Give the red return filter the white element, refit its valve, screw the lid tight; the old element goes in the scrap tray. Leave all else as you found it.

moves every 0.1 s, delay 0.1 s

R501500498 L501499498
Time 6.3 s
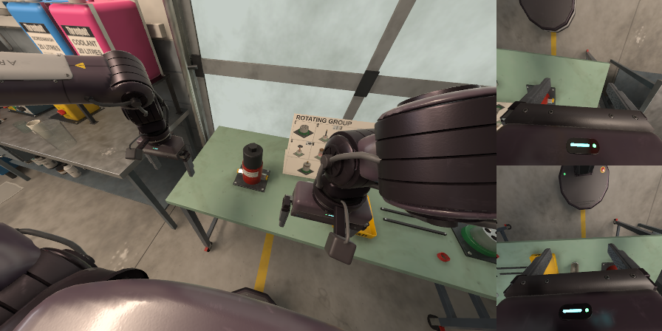C547 R532588285500600500403501523110e590487241 L439600336500600500403500524110e392510281

R501497498 L501496498
R501491499e499491501 L501490499e502490502
R500482499e499483502 L500482499e502482502
R500476498e500479501 L500476498e501478501
R501475498e500479499 L501474498e502478501
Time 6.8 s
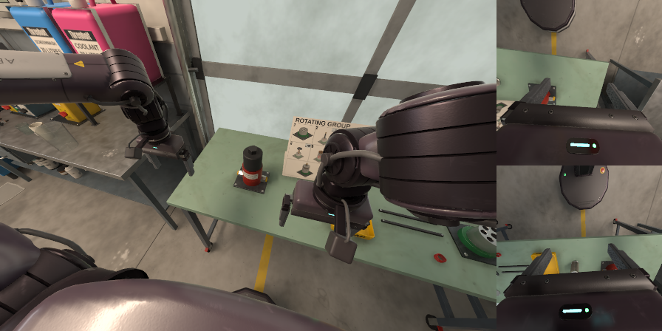C547 R532587285501600499403501523110e590488240 L439599336500600500403500524110e392510281

R501477498e500479500 L501476498e502478501
R501480499e499480502 L501479499e502479502
R501481499e499480502 L501481499e502480502
R501481499e499481502 L501482499e502480502
R501485498e499481504 L501485498e501482503
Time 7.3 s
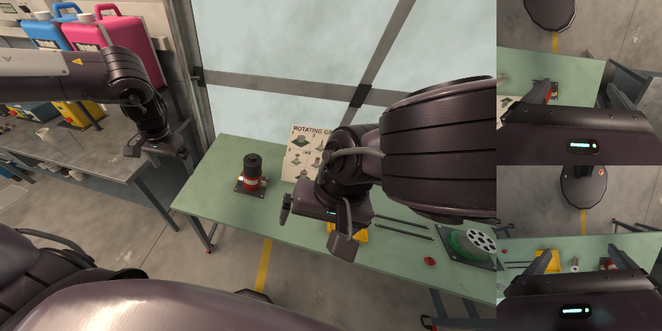C547 R532586285500600499403501523110e590488240 L439598336500600500403500524110e392510281

R501493498e499488505 L501492498e501489504
hold
hold
hold
hold
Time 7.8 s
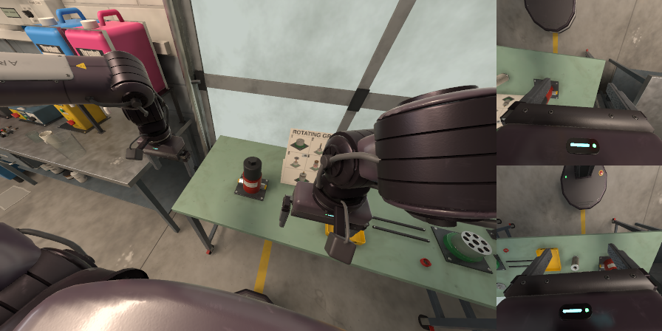C547 R532588285500600499403501523110e590487241 L439600336500600499403500524110e392510281

hold
B504506499
B511518498
B518531496
B524540495
B527545494
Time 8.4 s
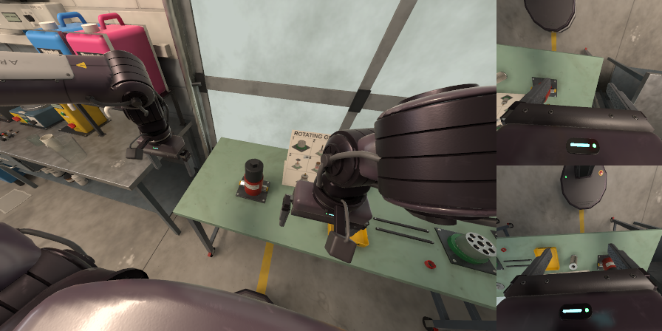C547 R531588286500600500403500523110e587487244 L438599337499600500403499524110e390510284

B527545494
B524539495
L504496493 B518529496
B510517497
hold
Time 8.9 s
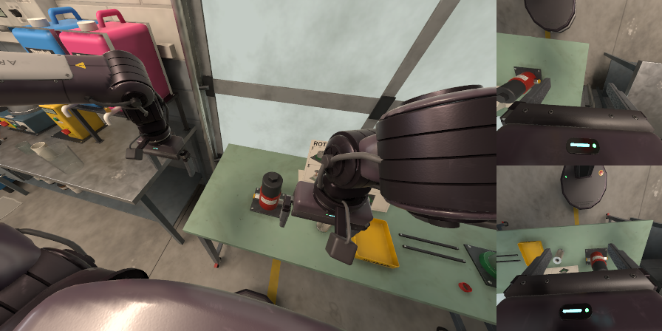C547 R533588284501600499403501523110e593487238 L440600335501600499403501524110e395509279

hold
hold
hold
hold
R496500503
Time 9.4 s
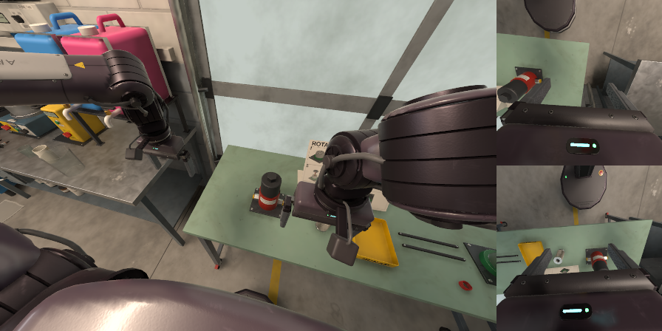C547 R532588285500600500403500524110e588487242 L439599336500600500403500524110e391510283

hold
hold
hold
hold
hold
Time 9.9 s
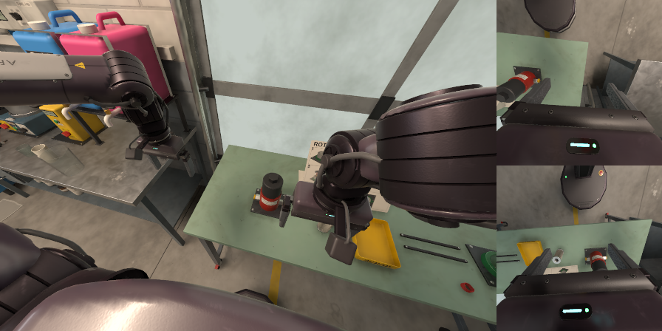C547 R532588284501600499403501523110e590487240 L439600335500600500403500524110e392510281

L498500501
L496500502500500499500
L494500501500500497500
L492499501501499496500
L489499502501499495500
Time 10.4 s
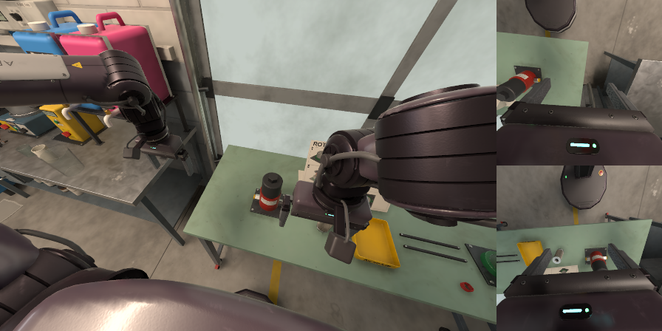C547 R532588285500600499403501523110e589487240 L438600336502600499403502524110e391511280

L488500503502500495500e490508491
L487502503502501494500e489510490
L487504503501501492500e486516489
L487507503501502490500e485521489
L489509503502503490500e484524489
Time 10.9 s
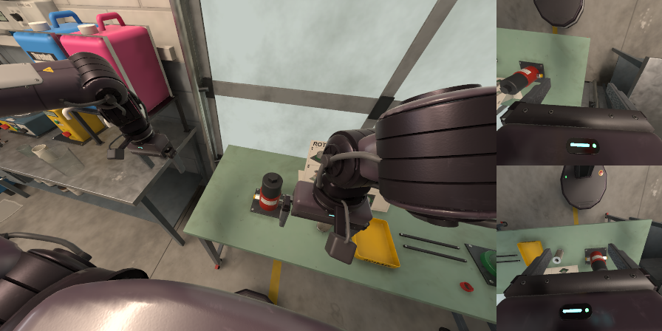C547 R532588285500600499403501523110e590487241 L431601339514599502404513525110e383518274

L492512502503504489500e485529491
L497516502503505488500e486532492
L503519501503507487500e489535495
L509522501504509486500e492539498
L518524502504511486500e495543504
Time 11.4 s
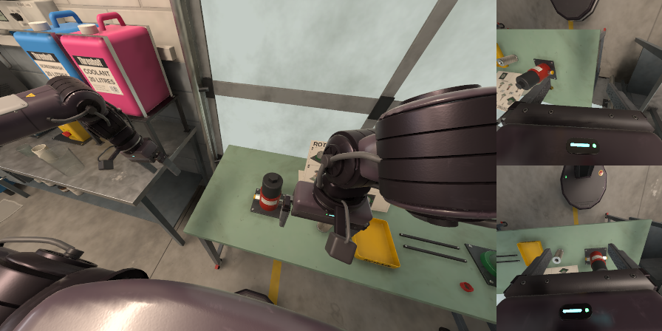C547 R532588285500600499403501523110e590487241 L428609341537593504412533535110e375535269

L527525502505513485500
R501500499 L535527501506515485500e503545512
L544524501507518486500e509545519
L556521501509521486500e516545527
L563519499510523487500e521539530
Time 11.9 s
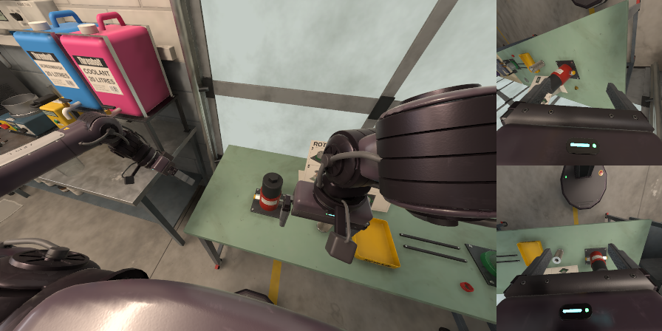C547 R532588285501600499403501523110e590487241 L444623343562578499437550560110e376558274

L566516497511524488500e526533533
L570512496513526489500e531527537
L571508493514528491500e536519539
L570505490515529492500e540511541
L567503486516530494500e543503540
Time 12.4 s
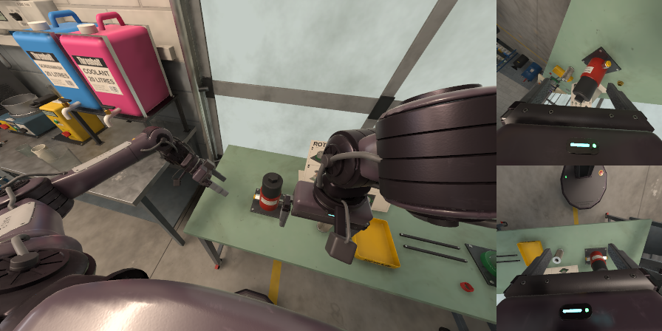C547 R532588285501600499403501524110e590487240 L480632342573565480486543589110e391575292

L562502484517530496500e546496539
L555501484518530497500e547489536
L547502486519531499500e549482533
L539502488519530501500e549477529
L542502491520531499500e553475526
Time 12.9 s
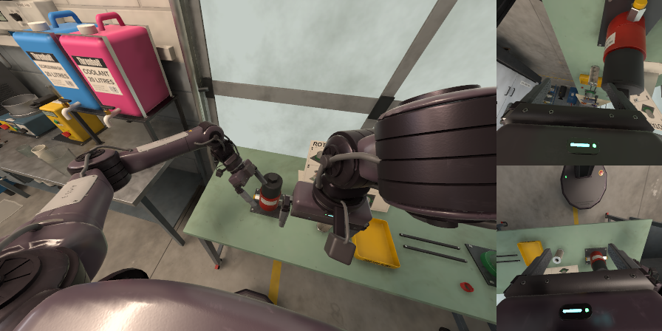C547 R532588285501600499403501524110e589487241 L510634336559571462542513590106e414571312

L537505497519531503500e554470521
L524503502520529505500e546467515
L511500505519527505500e539468508
L502496510518524506500e537468505
Re499500503 L498494514518522506500e536468501
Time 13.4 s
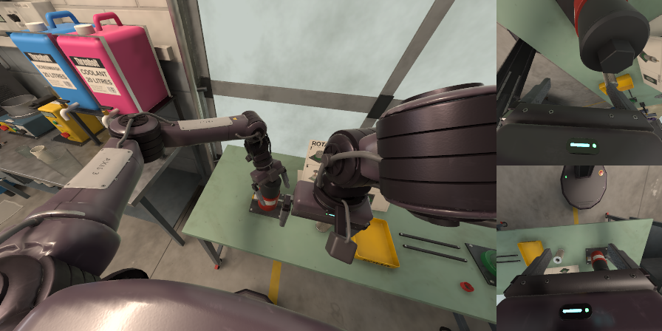C547 R531588284500600499403500524110e587487240 L524635335533588465584490553110e437554321

L497492517517520507500e533470498
L498491521515517507500e530474496
L498492521514515508500e527478494
L498489520513513507500e524479493
L497488517511511506500e520482493
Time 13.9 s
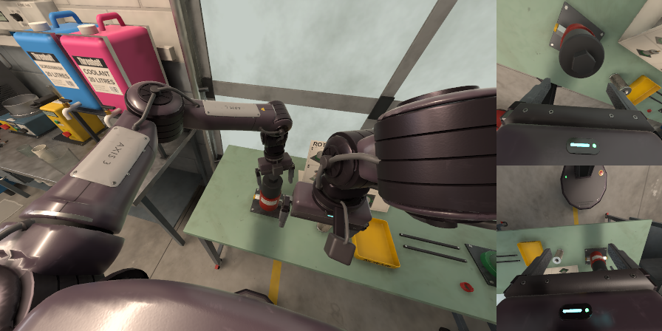C547 R532588285501600499403501523110e589487241 L524631347511598485598492516110e455539321

L496489514508509505500e517487494
L496491510506507504500e514491495
L497493507505504503500
L498496504503502501500
L499498501501501500500
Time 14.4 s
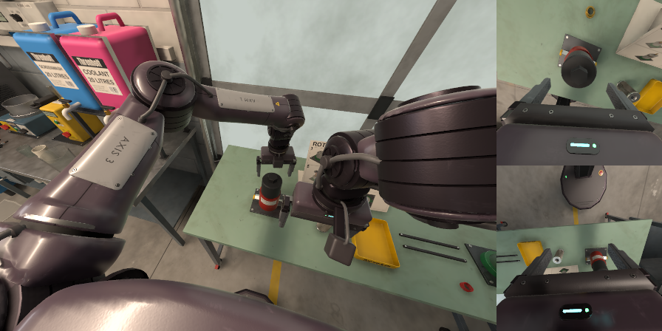C547 R532588284500600500403500523110e589487241 L523626355500600499600500500110e462531318

hold
hold
hold
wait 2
L498499498
hold
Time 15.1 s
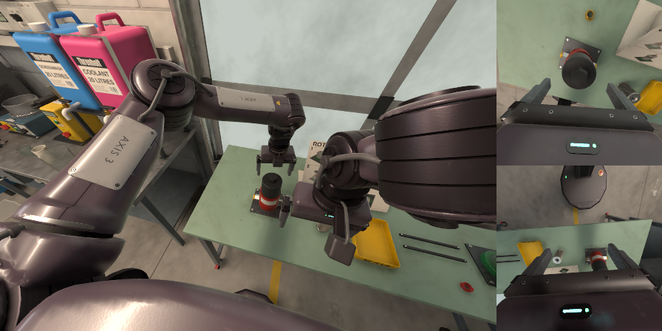C547 R532588284500600499403500523110e589487241 L523626355500600500600500499110e462531318

L498499498
hold
hold
L499503499500504500500
L499508500500510500500
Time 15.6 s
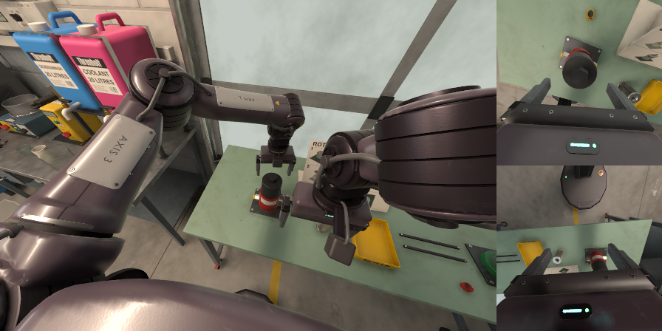C547 R532588284500600499403500523110e589487240 L523626355500600500600500499110e461531318

L499515500500518500500
L499521501500526500500
L499527501500534500500
L499530500501539500500e509517501
L499528499501536500500e507522502
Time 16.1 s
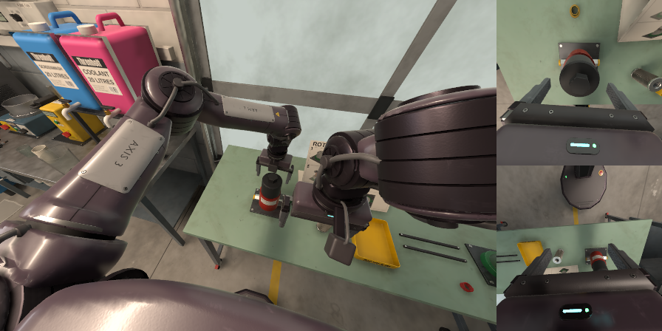C547 R532588284500600499403500523110e589487240 L522636356500600499591500459110e465534318

L499523499500530500460e505522502
L499516499500521499460
L499510498500513499460
L498504499501506500500
L499500499501502500460
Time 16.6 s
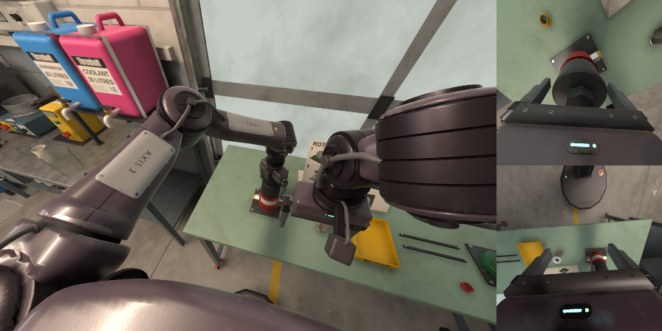C547 R532588284500600499403500524110e589487240 L522647356500600500561500421106e466542319

L499499499500500500460
L499499499500500500490
L499499499500500500490
L499499499500500500490
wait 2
R502502501500506500470e504505508 L499499499500483500500
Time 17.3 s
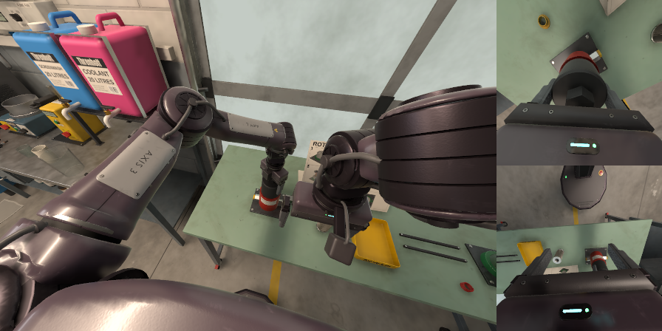C547 R532588284500600499403500523110e589487240 L523648356500600500559500419084e466542319

R505505505500513500500e510512516 L499499499500465500500
R510508511500523500500e516519523 L500499499500454500500
R515512516500533500500 L500499499500448500500
R520516519501543500500 L500499499500446500500
R522519522501550500500 L500499499500446500500
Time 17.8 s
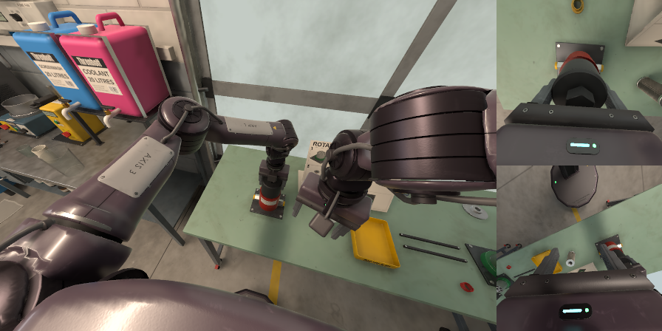C547 R537593291500600499421500562080e595494248 L523648355500600500598500482084e464547320

R524520523500552500500 L500499499500445500500
R524520524500552500500e507516515 L500499500500445500500e502511499
R523519524501552499500 L500499500500445499500e503504500
R524519523501552499500 L500499500500445499500e504502500
R524520524500552500500 L500499500500445499500e504501500
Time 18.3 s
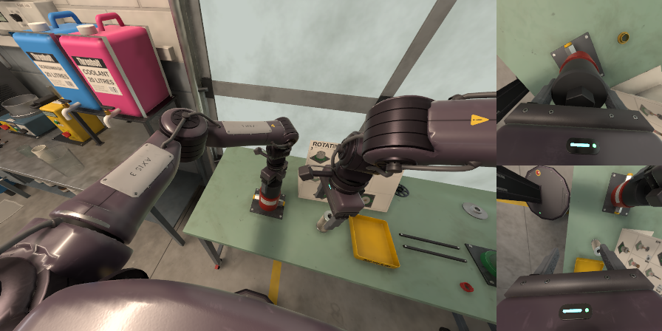C547 R550604304500600500509500600080e600503256 L523648356499600500565500576084e463553320

R523519524500553500500e513531516 L500499500500445499500e504503499
R523519524501553500500 L500499501500446499500e503503499
R524520524501552500500 L500499501500446499500e504500499
R524519524500552500500 L499499501500445499500e504499500
R523519524500552500500 L499499501500445499500
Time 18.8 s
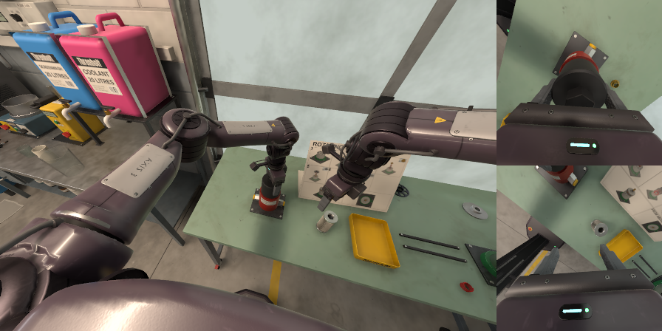C547 R564616318500600500589500546080e606516262 L523648356499600500467500594084e464553320

R523519524500552499500 L499499501500445499500e502503500
R522519523500551499500 L499499501500447499512
R520517521501546500500 L499499501500460499500
R517514517501539500500 L499499501500474499500
R512509512500527500500 L499499501500487499500
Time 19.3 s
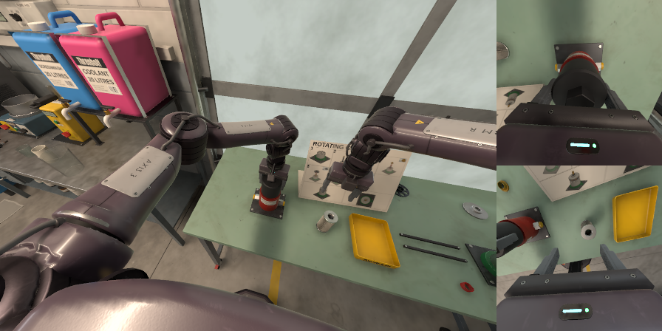C547 R576626331499600500589500455080e607527268 L523647356500600500406500533084e463555320

R506505507500516499500 L499500499500496500500
R501501503501508499500
R499499499
hold
hold
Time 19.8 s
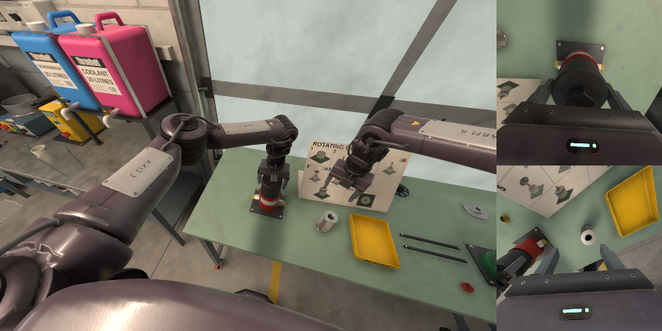C547 R579628334500600500577500436080e607531269 L523647356500600500403500526096e462556319

L498499499
hold
hold
hold
hold
hold
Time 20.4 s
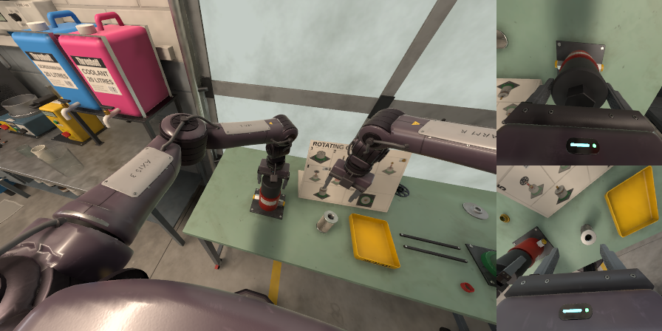C547 R579628334500600500577500437080e607531269 L523647356500600500403500526096e462555320

R498499499
R497498498
hold
L498499498
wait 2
L498499498500517500500e507487498
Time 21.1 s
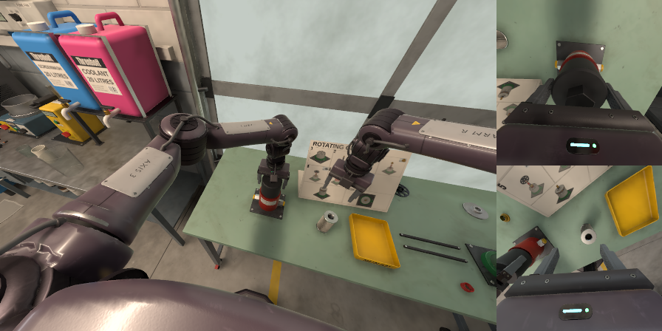C547 R579628334500600500577500437080e607531269 L523647356500600500403500526096e462555320

L498499497500534500500
L498498497500545500500
L498500497500551500500
L498499499500554499500
L498499499500554499500
